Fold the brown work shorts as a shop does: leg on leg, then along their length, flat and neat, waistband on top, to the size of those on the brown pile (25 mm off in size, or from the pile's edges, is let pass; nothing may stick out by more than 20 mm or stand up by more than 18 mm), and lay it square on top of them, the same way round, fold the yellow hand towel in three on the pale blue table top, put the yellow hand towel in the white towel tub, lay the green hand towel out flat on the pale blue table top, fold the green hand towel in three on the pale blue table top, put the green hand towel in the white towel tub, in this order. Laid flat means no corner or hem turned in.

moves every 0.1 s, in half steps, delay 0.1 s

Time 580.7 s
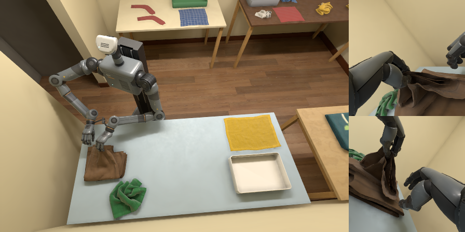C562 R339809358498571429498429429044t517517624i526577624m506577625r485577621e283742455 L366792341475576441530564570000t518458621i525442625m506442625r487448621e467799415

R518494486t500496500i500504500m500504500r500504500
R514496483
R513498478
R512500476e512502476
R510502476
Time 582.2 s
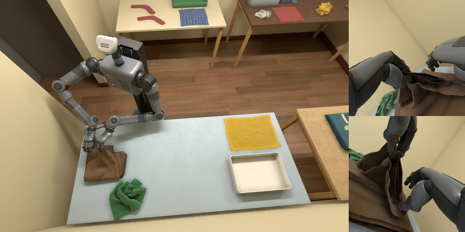C562 R343811344498571429498429429051t517513624i527581624m506581625r484581621e289746446 L366792341475576441530564570000t518458621i525441625m506442625r487448621e467799415

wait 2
R500502500t500503500i500499500m500499500r500496500
R502506500t501509499i500496500m500497499r501494500
R502506500t500505500i500495500m500495500r500496500
R500506500t500504500i500498500m500498500r500496500
R500506502t501513498i499492499m500496499r500497500
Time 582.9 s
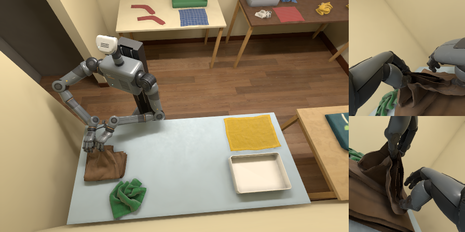C562 R343812344498571429498429429042t517519623i526577625m506577624r485576621e289747445 L366792341475576441530564570000t518458621i525441625m506442625r487448621e467799415

R500506502t500503500i500496500m500496500r500495500e503498495
R500506500t500501500i500496500m500496500
R500506500t499500501i500497501m500496501r500495500
R501508502i500496500m500496500
R501504504t500503500i500495500m500495500r500495500
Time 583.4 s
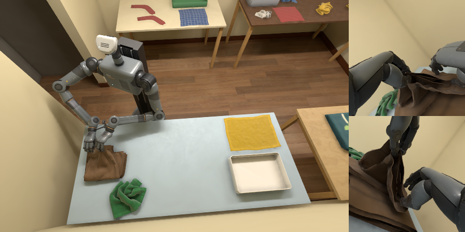C562 R343813345498571429498429429030t517524623i526570625m506572625r485569621e290747445 L366792341475576441530564570000t518458621i525441625m506442625r487448621e467799415

R501502504t500504500i500495500m500495500
R499504504t500504500i500496500m500495500r500495500
R499504504i500495500m500495500
R501504504t500504500i500495500m500495500r500495500
R501504504t500504500i500495500m500495500r501494500
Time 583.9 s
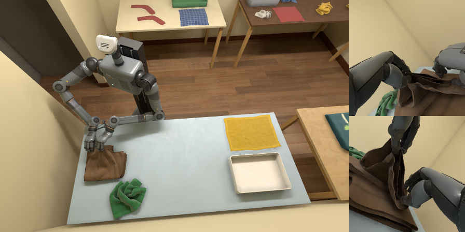C562 R343814345498571429498429429018t517529624i525563625m506564625r486563621e289748445 L366792341475576441530564570000t518458621i525442625m506442625r487448621e467799415

Rt500504500i500495500m500495500r501494500
Rt500504500i500495500m500495500r501494500
Rt500504500i499495500m500495500r501494500
Rt500505500i499494500m500495500r501494500
Rt500505500i499494500m500495500r501494499
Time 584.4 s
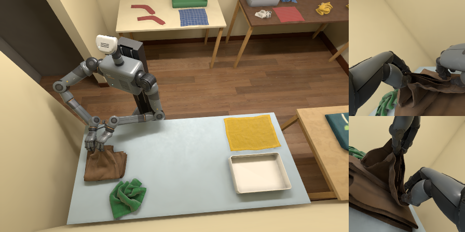C562 R343815346498571429498429429004t517535624i524556625m506556625r487553622e289748445 L366792341475576441530564570000t518458621i525441625m506442625r487448621e467799415

Rt500505500i499494499m500495500r500495499
Rt500506500i499493499m500494500
Rm500494499
Rt501517494i499488496m500494497
Rt503531487i498481492m500490494
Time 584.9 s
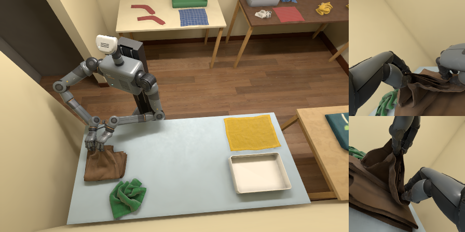C562 R343815346498571429498429429000t517536625i524552625m506552626r487548621e289748445 L366792341475577441530564570000t518458621i525442625m506442625r487448621e467799415

Rt505539481i498476489m500487493
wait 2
Rt505538481
R498500501m500486492 L502498500
R496496501 L502498500502500500500
R496492499502498500500
R494490499 L501498502
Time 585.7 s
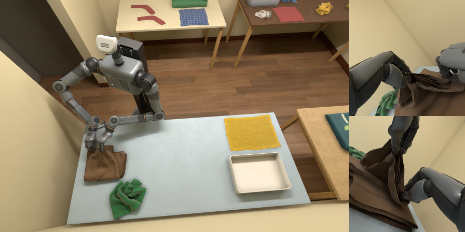C562 R343814346499571429498429429000t515540624i524550625m506550625r487548621e289747446 L366793341475577442530564571000t518458621i525442625m506442625r487448621e467799415

R492488498502498500500m500489494
R490482498504496499500
R490476498504496499500
R487472495504496501500
R485466492504496501500e490466508 L500498500500500498500
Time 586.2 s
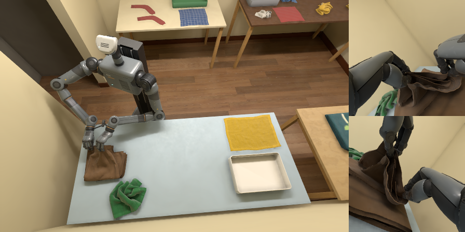C562 R341810345501573432500432427000t515541624i524550625m506550625r487548621e286742448 L366792341475577441530564571000t518458621i525442625m506442625r487448621e467799415

R482460490504494499500e489462510 L500496498502500499500
R482458488504494499500e492464508 L501494496
R487458487504496501500 L500494498502500500500
R491458486504496501500 L500494498502500499500
R494460482504496499500 L501494496
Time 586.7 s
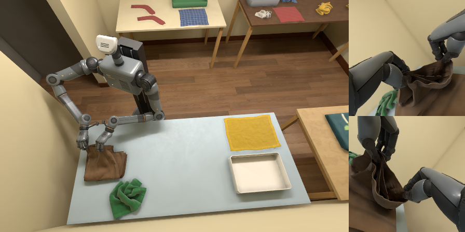C562 R336799342503576435504435424000t515541624i524550625m506550625r487548621e284733450 L367791340475578443531562572000t518458621i525442625m506442625r487448621e467798414

R494460480506498499500 L501494496
R496462481506498501500 L501492496502500499500
R500462482506496501500e503468495 L501490494
R501464480506498499500e507464489 L500484490504500499500
R502466476506500499500e509468486 L501478486507500497500
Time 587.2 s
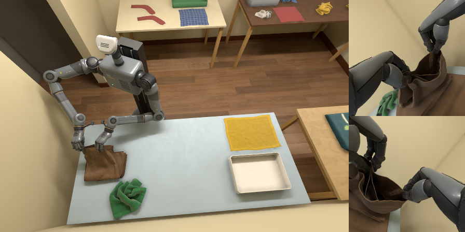C562 R336789337505579440507439421000t515541624i524550625m506550625r487548621e285725449 L367789339476580444532561573000t518458621i525442625m506442625r487448621e466797412

R502468476508500502500e512470484 L501472480509500496500
R502468476510500502500 L502468474509500496500
R504466474508500500500 L500464471507500497500
R504470474508500500500 L503464470507498497500
R502470472508500502500 L503464468507500496500
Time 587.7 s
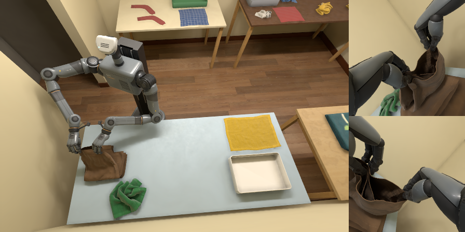C562 R336781330505584446507446416000t515541624i524550625m506550625r487548621e289716445 L367782332479584451533554577000t518458621i525442625m506442625r487448621e461794404

R502472472508500502500 L503466468507500496500
R503474470508500500500 L503470468509500498500
R503474470508500500500 L503474470509500498500
R503476470508500502500 L503476470507500497500
R503476470508500502500 L503478468507498497500
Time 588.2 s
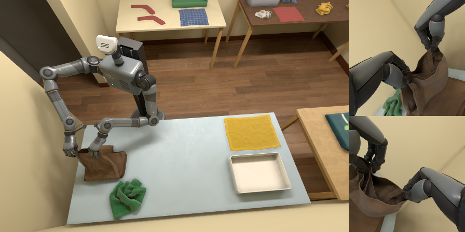C562 R337774322505588453507453412000t515541624i524550625m506550625r487548621e295708439 L368774324481588457535547581000t518458621i525442625m506442625r487448621e456789396

R503476468508502502500 L503478468507498497500
R503480468508502502500 L503480470507500496500
R502484472508500502500 L502484474507500497500
R502484476506500499500 L502484474505500497500e495478478
R503486480504500501500 L501486478
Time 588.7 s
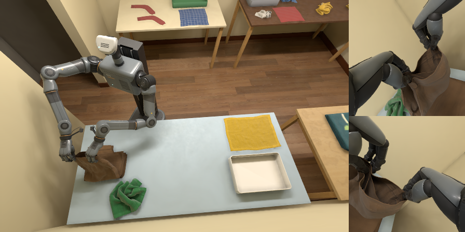C562 R337769314504591460508459409000t515541624i524550625m506550625r487548621e304701433 L368769316484592463536540584000t518458621i525442625m506442625r487448621e452783389

R502490482504500501500 L502490482502500499500
R501492486 L503492486504500499500
R501492488502500500500 L502492490
R502496492 L499494494
R501496496 L499498496
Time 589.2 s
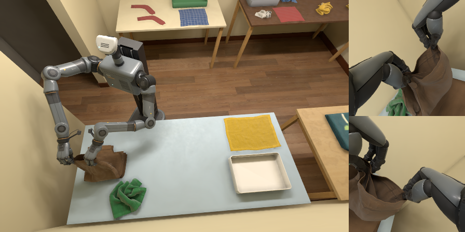C562 R338766309504593462508462408000t515541624i524550625m506550625r487548621e309698430 L369767312485593466537537585000t517458621i525442625m506442625r487448621e451780387

hold
hold
hold
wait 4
R499496494502500500500 L502496492502500499500
R500494484 L504492484
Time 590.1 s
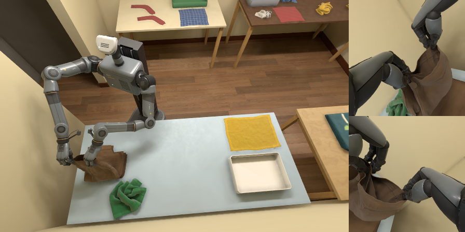C562 R338766309503593463508462408000t515541624i524550625m506550625r487548621e310698429 L369767311485593466537537585000t517458621i525442625m506442625r487448621e451780386

R503490470502502500500 L504488472
R503488462 L505486462502500500500
R504484458502500500500 L504484458502500499500
R502484455502500500500 L504484458
R502484457502500500500 L503484460502500499500
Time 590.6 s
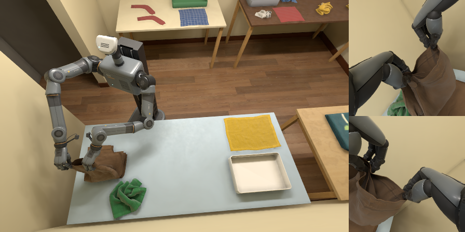C562 R338763300503594465508465407000t515541624i524550625m506550625r487548621e321698422 L370764302486594468537535586000t517458621i525442625m506442625r487448621e448774382

R503484460502500500500 L505484462
R501486467 L503486470
R503490478e522518485 L503490480
Re508510492 L502496490
R500502498
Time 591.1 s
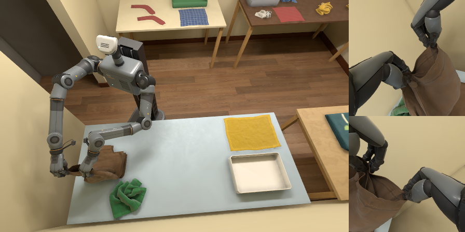C562 R339760291503594466508466406000t514541624i524549625m506551625r487548621e330701417 L370760294487594469537534586000t518458621i525442625m506442625r487448621e446769379

hold
L500498502
hold
hold
hold
hold
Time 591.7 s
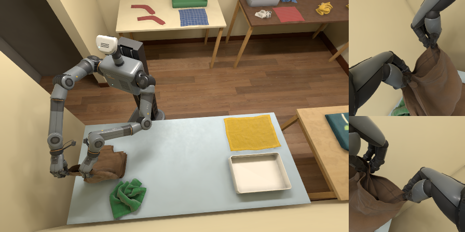C562 R339760291503594466507466406000t514541624i524549625m506551625r487548621e330701417 L370761294487594469537534586000t518458621i525442625m506442625r487448621e446769379

hold
R500498502
hold
R500498502
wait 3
R499500504 L499498504
R500500508 L499500506
R498500516 L497500512
R497502522 L496500518
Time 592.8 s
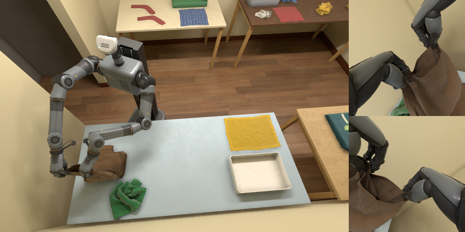C562 R339761292503594466508466406000t514541624i524549625m506551625r487548621e328700418 L370761294487594469537534586000t517458621i525442625m506442625r487448621e446770380

R495504530 L493502523498500501500
R493506537498500500500 L492504527
R494510544496500499500 L490504533498500501500
R495512548496500499500 L488506536
R495514550 L489510539496500501500
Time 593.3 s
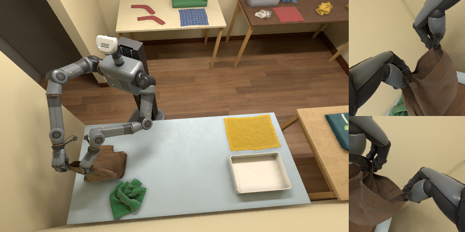C562 R337763302503593464507464407000t514541624i524549625m506551625r487548621e315697426 L368762301486593467537536586000t517458621i525442625m506442625r487448621e447774382

R495518548498500500500 L491510539
R497520549494500501500e451510534 L493512537496500501500
R497520549492500500500e449516535 L493512537493500503500
R495524548492500498500 L493514539493500503500
R495526548492500498500 L493516539495500503500
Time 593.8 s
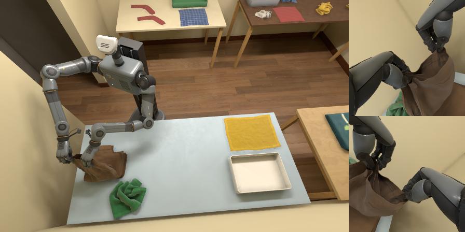C562 R336767315503591459507459409000t514541624i524549624m506551625r487548621e302700435 L366765311484591462536541584000t517458621i525442625m506442625r487448621e449781388

R495528546490498500500 L493518537495500503500
R496530544488498499500 L496518536493502503500
R496534542490500498500 L496520534493502503500e518520519
R497534540490500498500 L498522534493500503500e518518519
R499536539490500500500 L498522534493500503500
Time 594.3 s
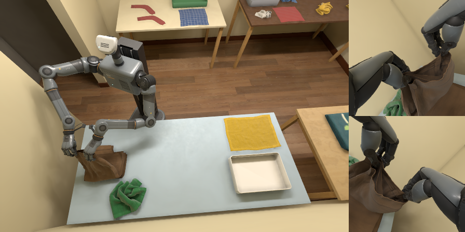C562 R335775327504587450507450414000t514541624i524549624m506551625r487548621e290712444 L364770321481588457535547581000t518458621i525442625m506442625r487448621e453787394

R498538536490500500500 L498524534493500503500
R498538534490500498500 L497526532493500503500
R499538533490500498500e482538523 L497526530493500503500
R498536528490500500500e488532516 L498524528
R500534525492498500500 L501520523496500501500
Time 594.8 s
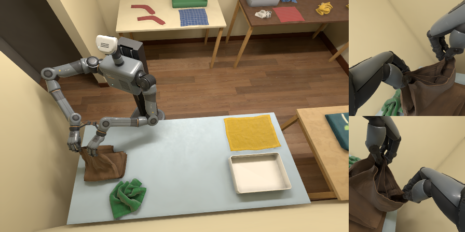C562 R334785336504581442506442419000t514540624i524549624m506551625r487548621e285723450 L363777330479585452534553578000t518458621i525442625m506442625r487448621e457792400

R502528519494498499500 L500516518496500501500
R501522515496500499500 L499514514496500501500
R500514508 L498510510
R499508504498500500500 L501506506
R500504502 L501502502
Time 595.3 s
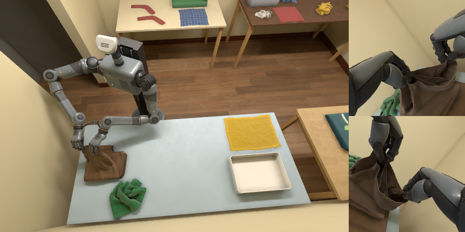C562 R334791340505578438506438422000t514540624i524549624m506551625r487548621e283728452 L363781334479583449533555576000t518458621i525442625m506442625r487448621e459794404

hold
hold
L500498500500500502500
hold
hold
hold
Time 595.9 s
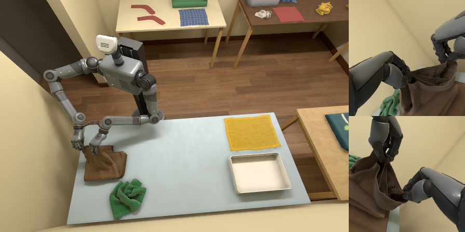C562 R334792340505578438506438422000t514540624i524549624m506551625r487548621e283728452 L363781334478583449533556576000t518458621i525442625m506442625r487448621e459794404

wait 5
R501504502 L501502502
R504510507498502500500 L501504504498500500500
R507518512496502499500 L501508506496500501500
R509526514496504499500 L502514511495500503500
R512534517496504499500e504520493 L503516513495500503500
R515536516494504501500e507524487 L503518513493500503500
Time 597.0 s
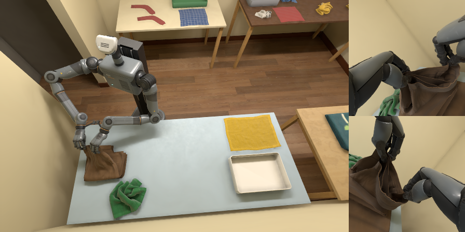C562 R336796343504577436504436423000t514540624i524549624m506551625r487548621e284733452 L363783335477581447532558575000t517458621i525442625m506442625r487448621e461796407

R515536514494504501500e507528489 L504518511493500503500
R516538512494506499500e509532486 L504518511495500503500
R516538510494506499500 L506518512495502503500
R517536506494506501500 L505518513
R517536506496506501500 L506516512496500501500
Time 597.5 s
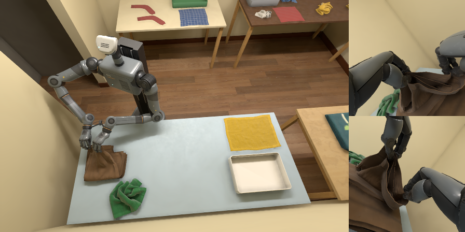C562 R340806346501573432500432427000t514541624i524549624m506551625r487548621e286741448 L364788338475578443531563572000t517458621i525442625m506442625r487448621e465798411

R518532504496504501500 L506514510
R512522503496504501500 L504510507498500501500
R508514502 L501504504
R504506501
hold
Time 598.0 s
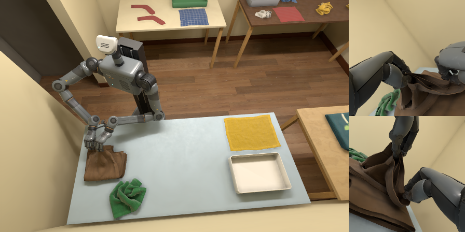C562 R344812346498571429498429429000t514541624i524549624m506551625r487548621e289747446 L365791340474576441530565570000t517458621i525442625m506442625r487448621e466799414

hold
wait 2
R499500498t507532484i499482491m500490494r500501500
Rt505518492i499492496m500497496r500505501 L502500500
R499500498t503503498i500502499m500502498r499507500
R499498498t503492500i501512501m500509500r499512500
